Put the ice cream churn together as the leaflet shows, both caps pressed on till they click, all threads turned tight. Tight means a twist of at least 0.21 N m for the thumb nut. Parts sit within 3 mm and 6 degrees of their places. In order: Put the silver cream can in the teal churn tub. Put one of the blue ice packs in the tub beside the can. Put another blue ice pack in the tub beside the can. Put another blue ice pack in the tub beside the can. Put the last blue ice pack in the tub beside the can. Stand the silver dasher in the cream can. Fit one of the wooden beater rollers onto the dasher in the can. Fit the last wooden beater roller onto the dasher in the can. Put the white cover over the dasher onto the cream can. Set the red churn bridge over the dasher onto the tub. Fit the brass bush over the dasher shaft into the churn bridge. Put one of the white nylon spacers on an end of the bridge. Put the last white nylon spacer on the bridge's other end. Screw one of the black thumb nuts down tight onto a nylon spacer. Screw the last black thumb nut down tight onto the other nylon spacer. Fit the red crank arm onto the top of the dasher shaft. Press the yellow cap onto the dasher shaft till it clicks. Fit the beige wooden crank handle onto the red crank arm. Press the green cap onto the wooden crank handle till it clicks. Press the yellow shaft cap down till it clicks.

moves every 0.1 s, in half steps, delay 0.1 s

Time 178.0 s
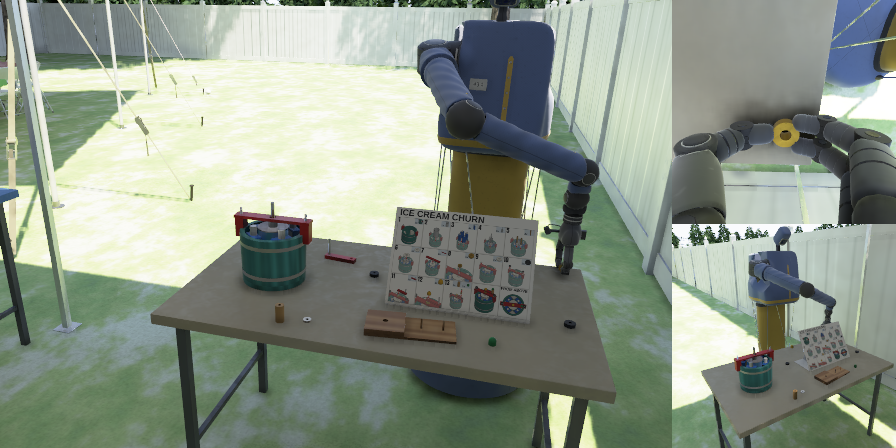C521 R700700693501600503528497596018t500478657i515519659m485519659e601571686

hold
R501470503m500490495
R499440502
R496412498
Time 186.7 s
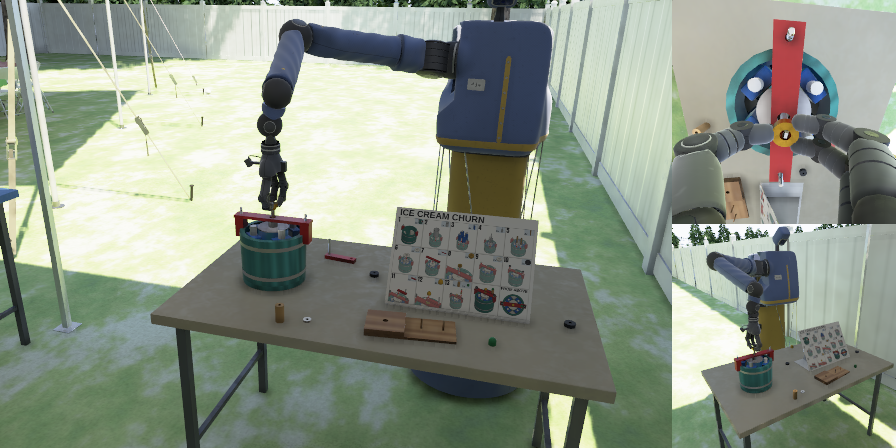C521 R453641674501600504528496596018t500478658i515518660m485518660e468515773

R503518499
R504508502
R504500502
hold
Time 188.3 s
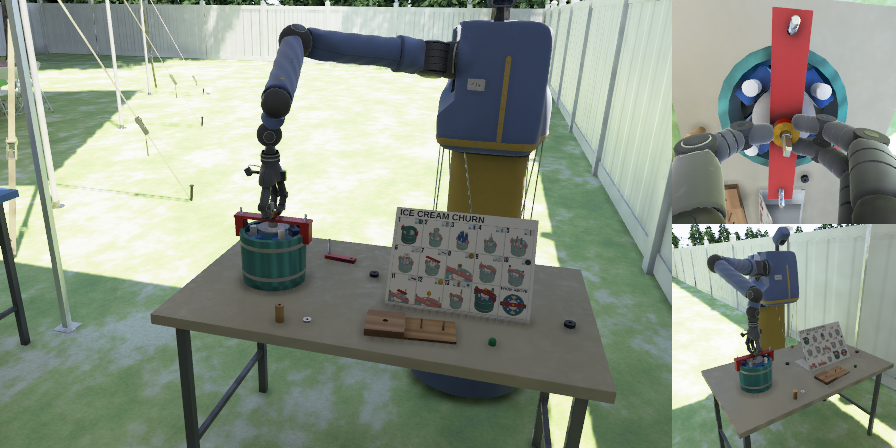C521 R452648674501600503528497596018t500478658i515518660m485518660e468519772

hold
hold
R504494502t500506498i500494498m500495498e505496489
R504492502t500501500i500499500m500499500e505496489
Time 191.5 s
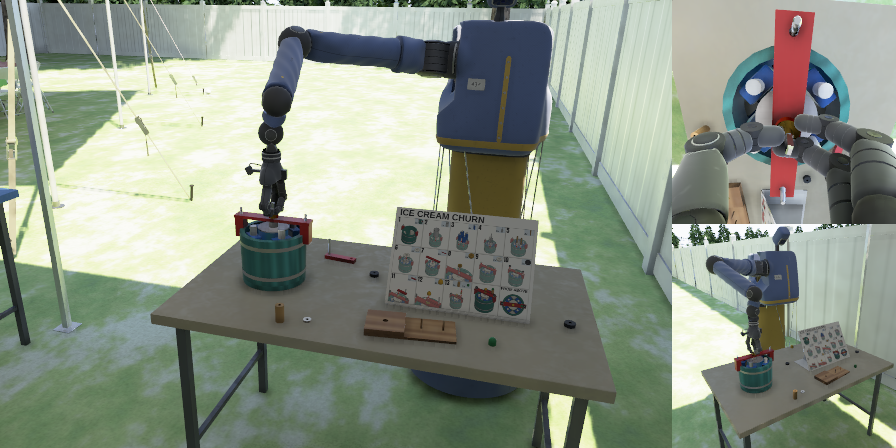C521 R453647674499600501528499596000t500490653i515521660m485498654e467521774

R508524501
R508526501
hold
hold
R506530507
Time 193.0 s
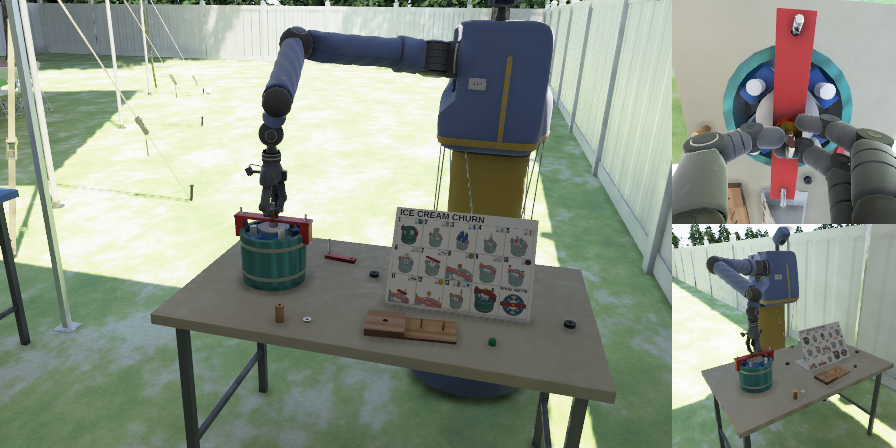C521 R452648673499600500528501596000t500490651i515522661m485498652e467522774

hold
hold
R502532510
R500518509
R499510508
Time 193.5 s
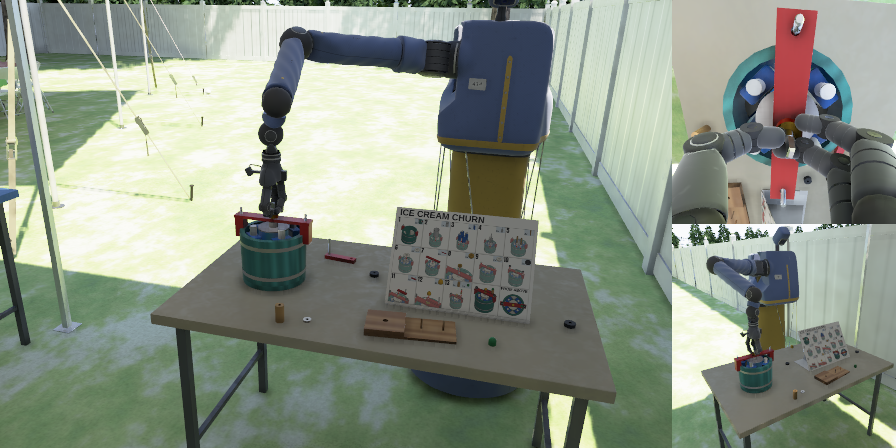C521 R452648673499600500527500596000t500490650i515522661m485498652e467522774

R500502509
R500496509
R503494508t500507498i500484492m500497500
Rt500502499i500495498m500499499
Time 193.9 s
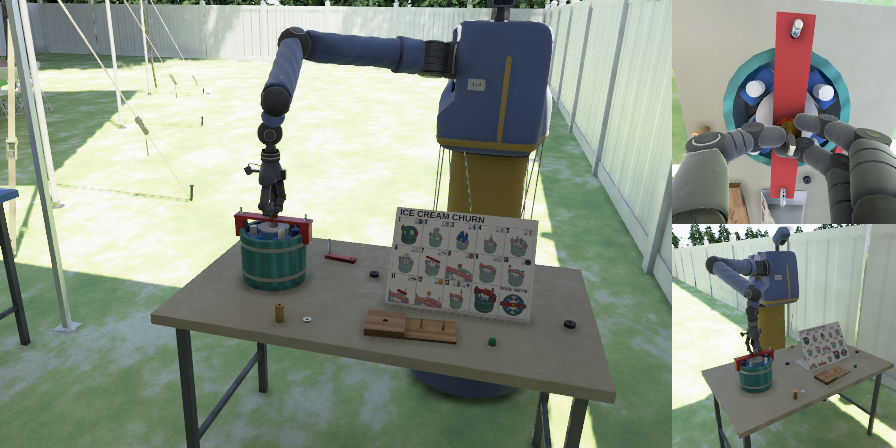C521 R452647674500600500528500596000t500491653i515521663m485498654e467521775

R505496504t500499499i500501500m500501499
Rt500498499i500503500m500502499
Rt500496499i500505499m500504499
Rt500496499i500505499m500505499
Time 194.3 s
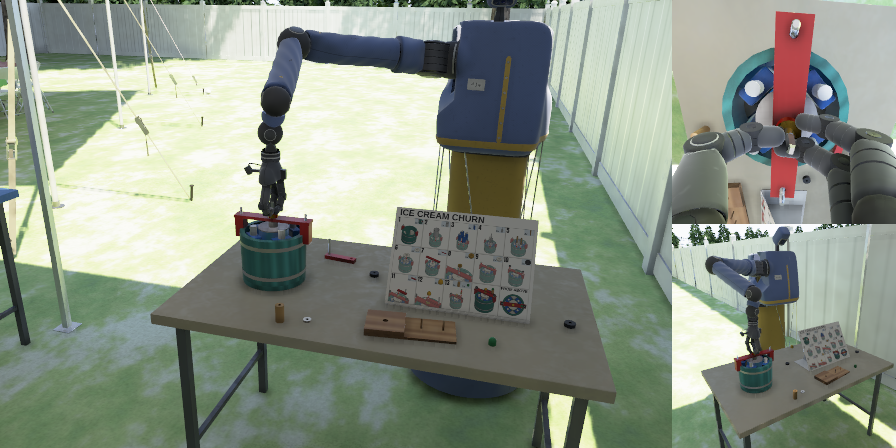C521 R452647674500600501528500596000t500489652i515523663m485499654e467521775

Rt500488505i500509499m500520504
Rt500488506i500504498m500522506
Ri500499498m500523506
Rt500494503i500496499m500518505
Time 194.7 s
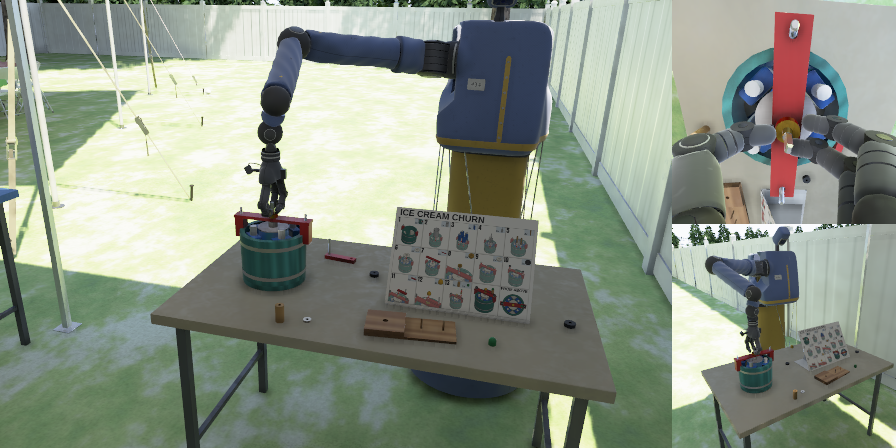C521 R452647674500600500528500596024t500477657i515530661m485517657e466521775

Rm500515504
Ri500498500m500512505
hold
Rm500496500
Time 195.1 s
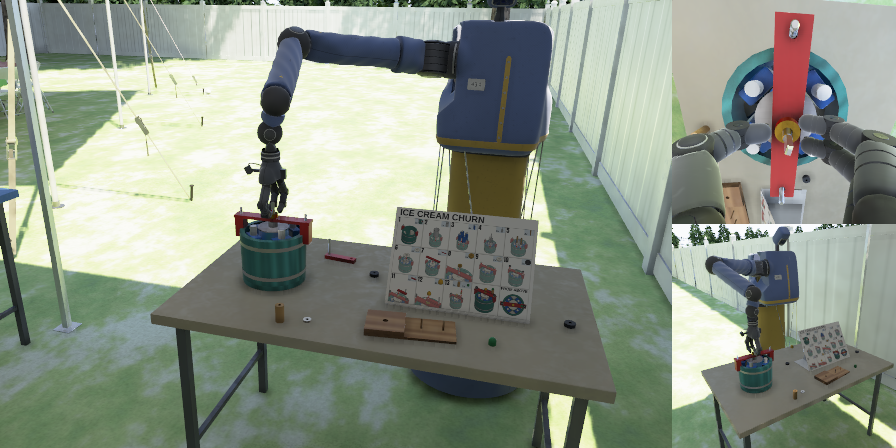C521 R452647674500600501528500596034t500473658i515526660m485533661e466521775

Rm500492498
hold
Rm500496499
hold
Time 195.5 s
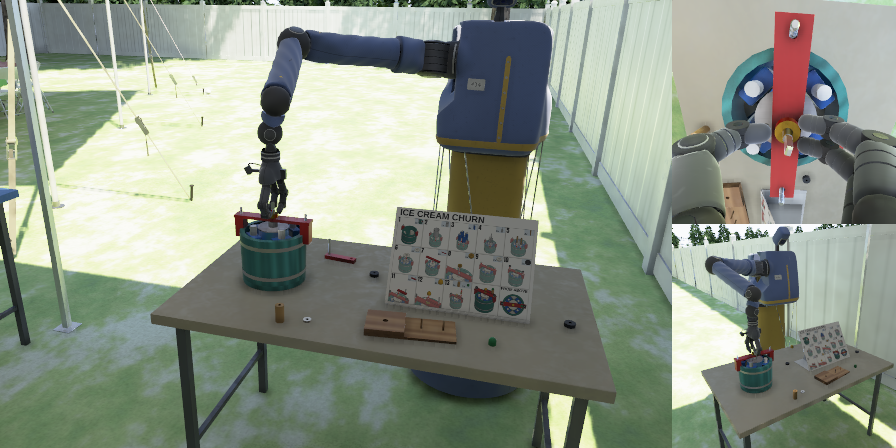C521 R452647674500600500528500596031t500473659i515526660m485527660e466521775

R507500503
R509502504t500503500i500496500m500496500
R509500504t500504500i500495500m500495500
R505498502i500495500m500495500
Rt500503500i500495500m500495500
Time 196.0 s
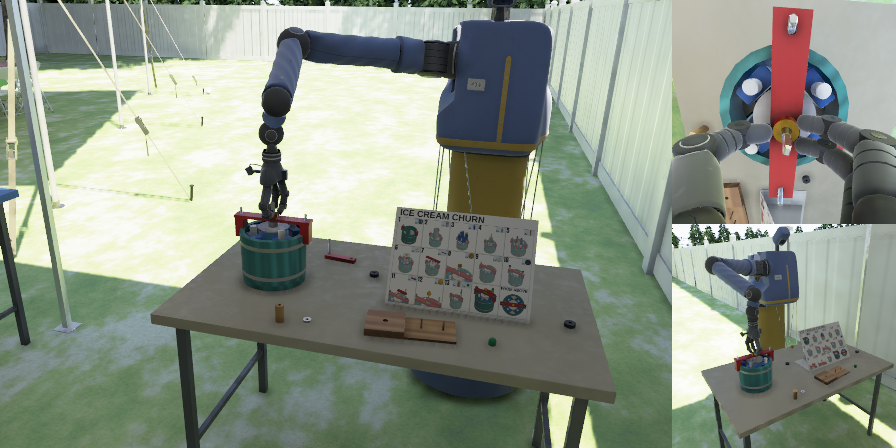C521 R453648675500600500528500596025t500475659i515523660m485523660e466521776

Rt500498500i500499500m500495500
Rm500495500
Rt500500499i500498499m500500499
Rt500504499i500497499m500500499
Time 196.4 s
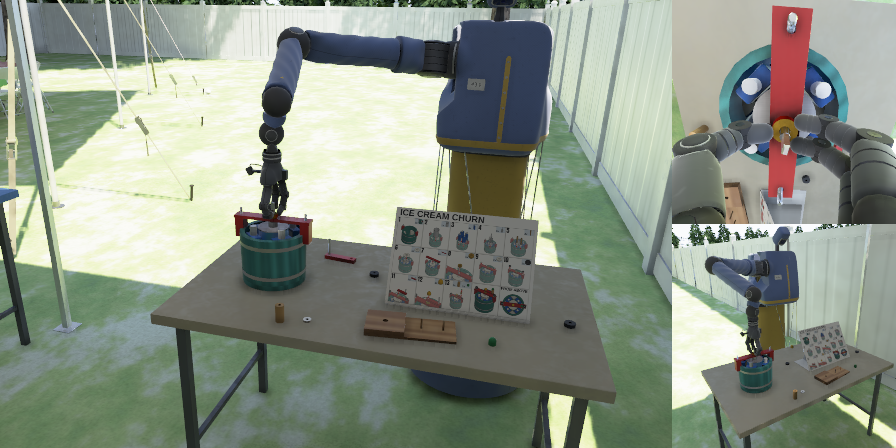C521 R453648675500600500528500596022t500475659i515521661m485518660e466521776

Rt500505499m500499499
Ri500497499
Ri500496498m500498499
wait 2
R502496501t500503498
R503496499
R501496498
R501496498t500502499i500497499
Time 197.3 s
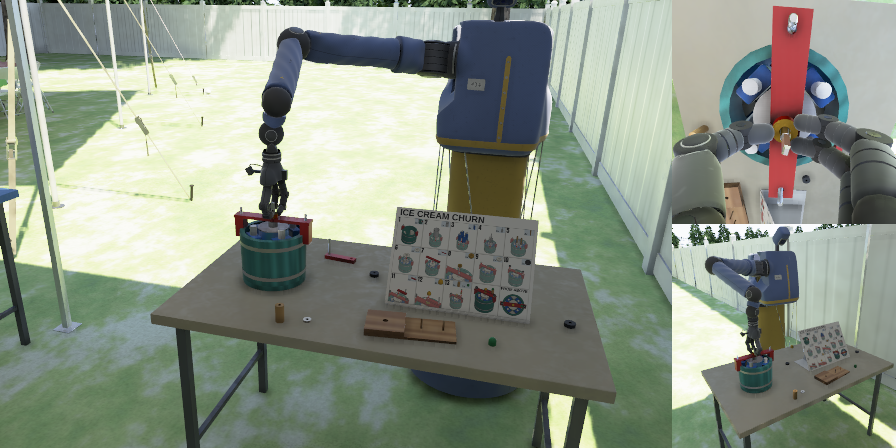C521 R453648674500600500528500596020t500477658i515521660m485519660e466521776

Rt500501500i500499500m500499500
Rt500499500i500501500m500501500
Rt500498500i500502500m500502500
Rt500496500i500504500m500504500
hold
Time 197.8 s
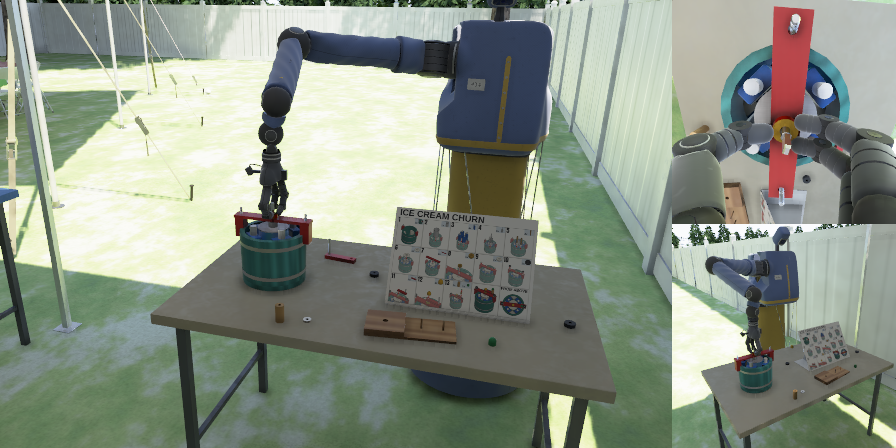C521 R453648674500600500528500596022t500476659i515522661m485520660e466521775

Rt500498500m500503500
Rm500503500
hold
Rt500501500
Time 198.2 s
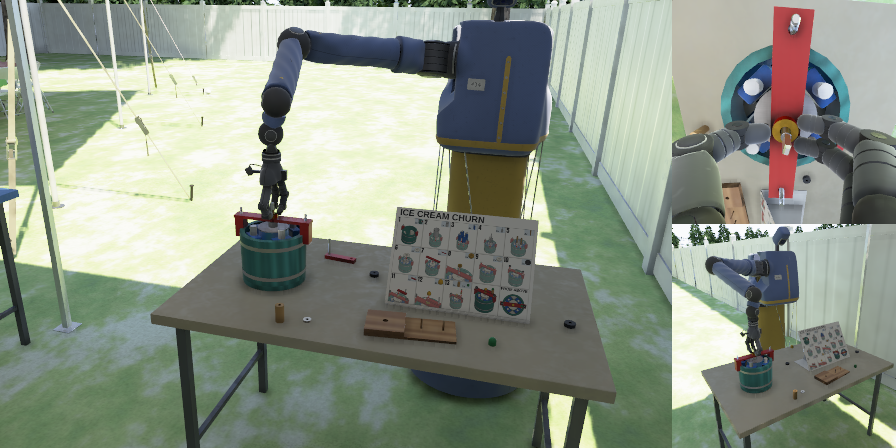C521 R453648674500600500528500596029t500473658i515525661m485524660e466521775

hold
hold
R504478502
R504454502
R504430502
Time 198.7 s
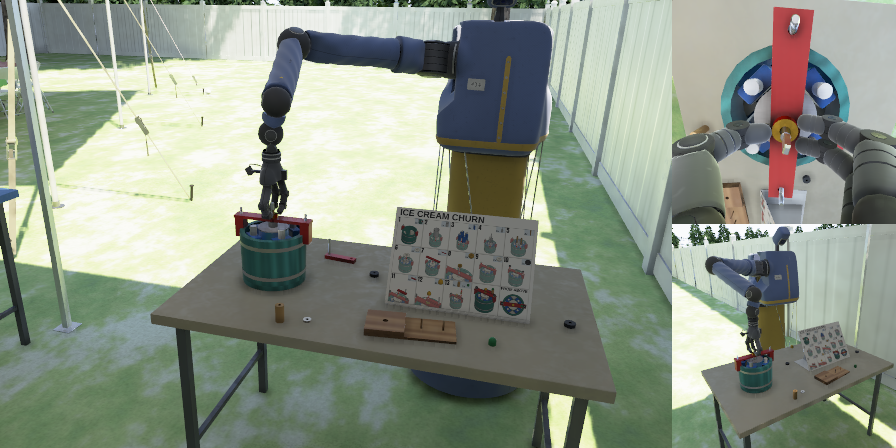C521 R453647674500600500528500596029t500474658i515525661m485525660e466521776

R504418502e504466500
R503412499e506460501
R503414499
R504432502
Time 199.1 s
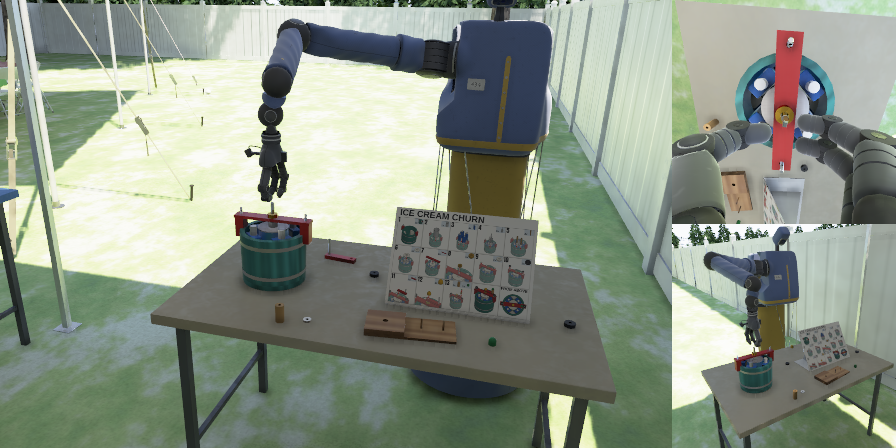C521 R453631674500600500528500596029t500474658i515525661m485525660e467513778

R502450501
R502474501
hold
R504496502
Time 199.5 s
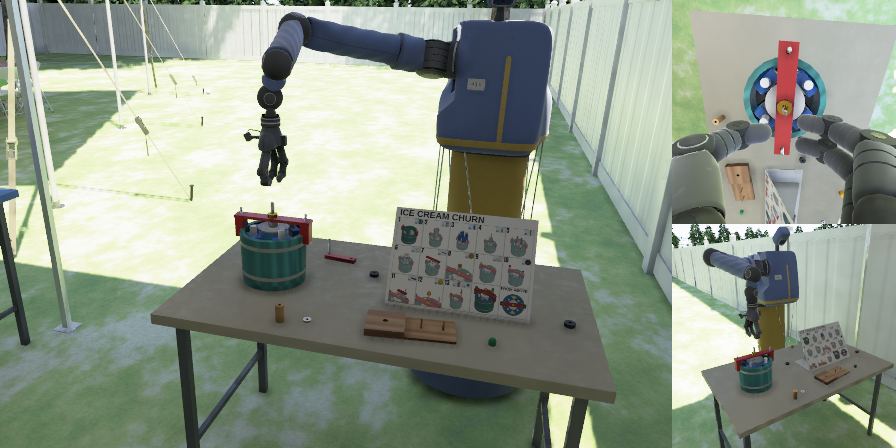C521 R453621674500600500528500596029t500474658i515525661m485525660e467509779

hold
B501500501
B507498508
B517496520
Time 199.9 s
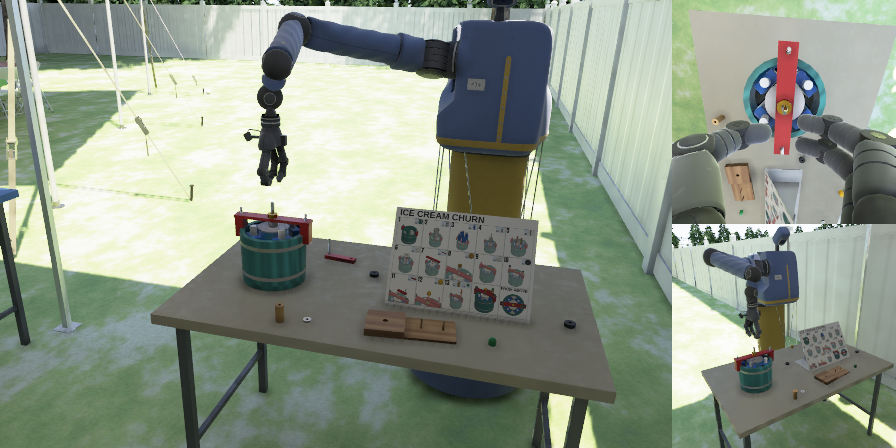C521 R453620674500600500528500596029t500474658i515525661m485525660e467509779

B524494530
B525493530
B518495522
hold
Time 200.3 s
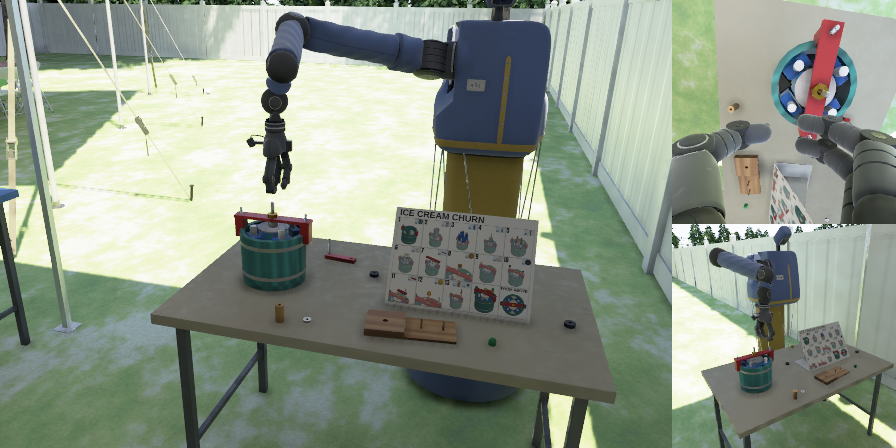C521 R459621651500600501521499598029t500474658i515525661m485525660e466509757

hold
hold
hold
hold
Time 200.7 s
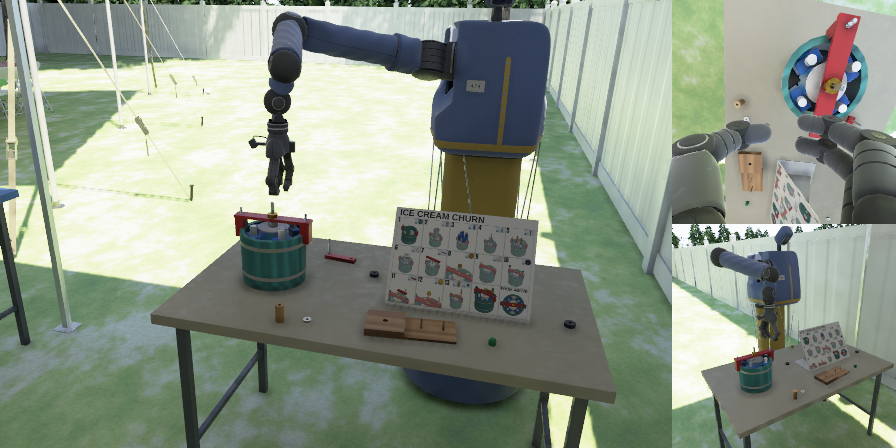C521 R461619648500600500519500598029t500474658i515525661m485525660e465509755

hold
hold
hold
hold
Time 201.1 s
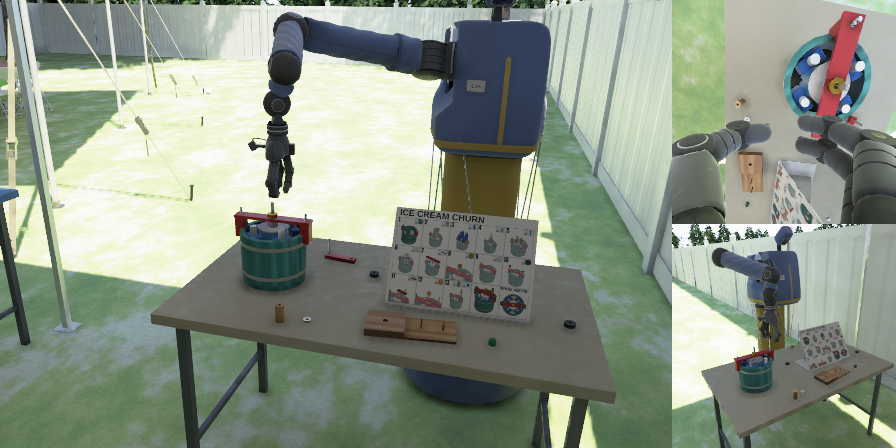C521 R461621646500600501519499598029t500474658i515525661m485525660e466509753

hold
R512512483t500498500i500502499m500502500
R524532460t500497500i500503499
R535550441m500502500
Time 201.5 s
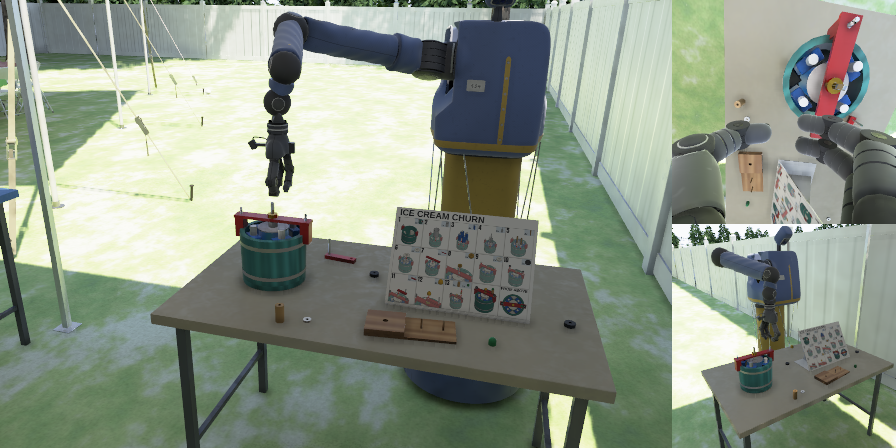C521 R461621646500600500519500598029t500473658i515525660m485526660e466509752

R541558431t500499500i500501500
R546562426
R546560426
R543564427
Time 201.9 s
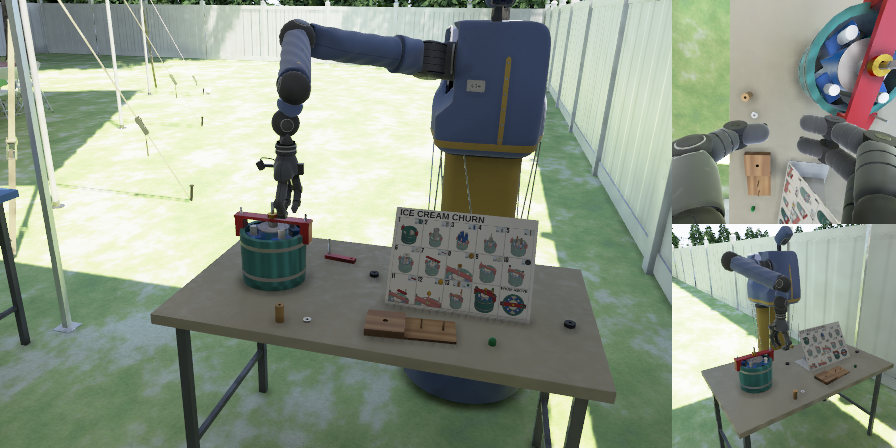C521 R469634632500600501519499598034t500471658i515527660m485527660e473515736

R541568431
R540576434e554552423
R537582440
R531588448
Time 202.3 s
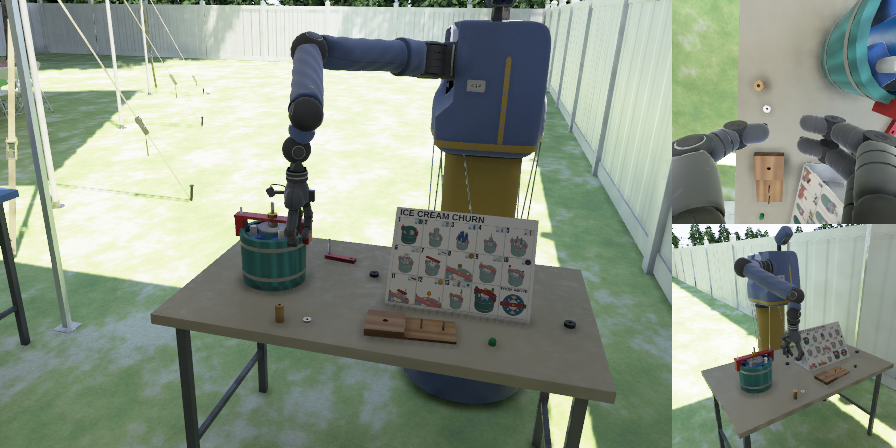C521 R477649617500600501519499598034t500471658i515527660m485527660e483525719

R526592457
R522598466
R518600475
R511602485
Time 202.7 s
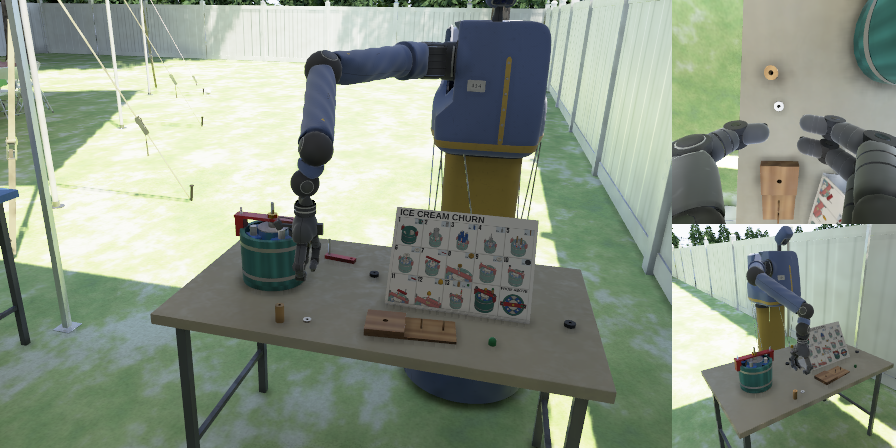C521 R482669606500600501519499598034t500471658i515527660m485527660e495539706

R506598492
R503578497
R504556502497500501500
R501528503
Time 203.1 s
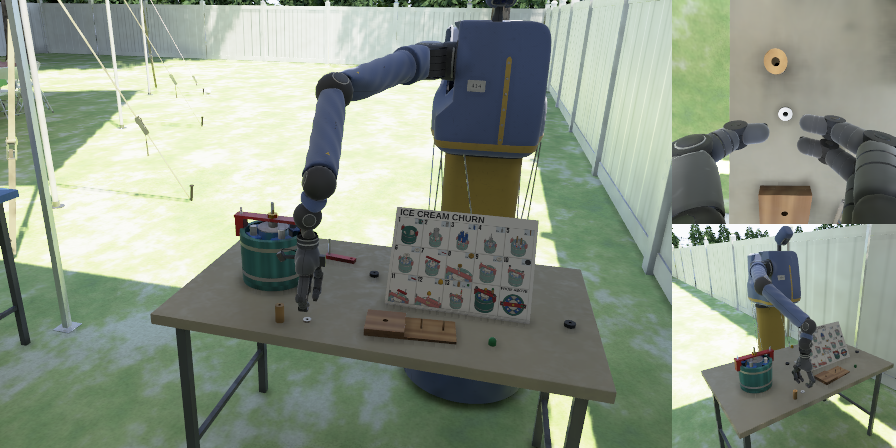C521 R484690603500600501519499598034t500471658i515527660m485527660e503554700

R501508503
hold
hold
hold
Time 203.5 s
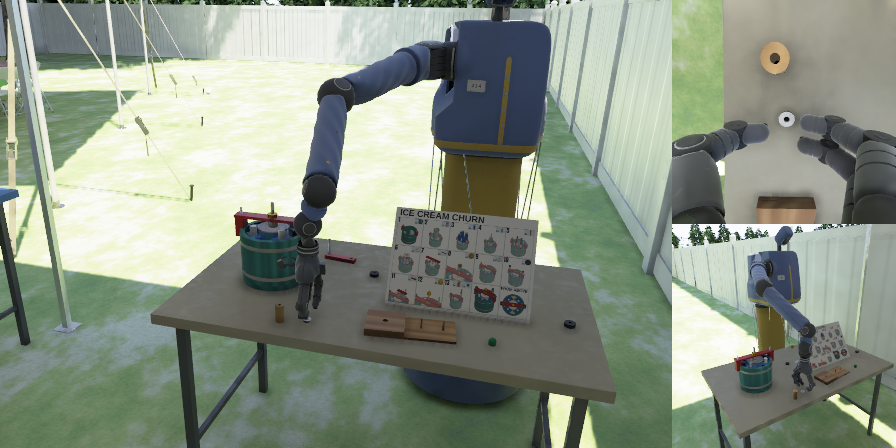C521 R484694603500600500519500598034t500471658i515527660m485527660e504556700

R503500503
R502504505
R500508504
R500508504
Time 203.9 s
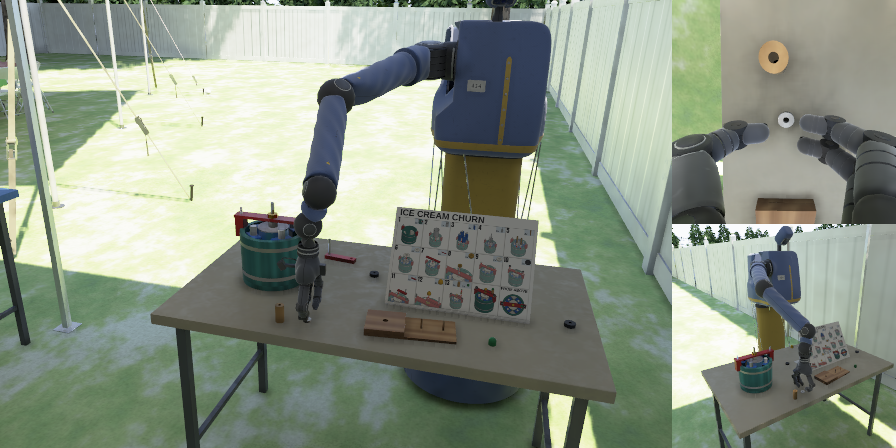C521 R484695604500600500519500598034t500471658i515527660m485527660e503557700

R501508503
R501506503
R501506503
R503506503
